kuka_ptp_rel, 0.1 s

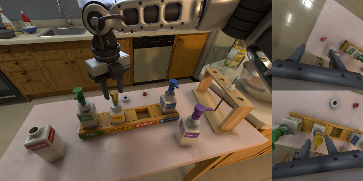R joints 113 14 -101 92 -67 84 46, 417 -4 178, 0 0 -100, 47 -88 0, 42. L joints 119 68 -95 99 -75 110 -132, 399 359 253, 0 0 -100, 25 -97 0, 72. Torso joints 401. Base. Camera 123 -18 424, 75 -16 -64, -21 -98 0

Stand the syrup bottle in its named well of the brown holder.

R: PTP_REL {A1 0.77, A2 1.07, A3 0.54, A4 0.37, A5 0.60, A6 0.95, A7 -0.69}
L: PTP_REL {A1 -0.72, A2 -0.03, A3 0.13, A4 3.07, A5 0.54, A6 -1.27, A7 2.62}
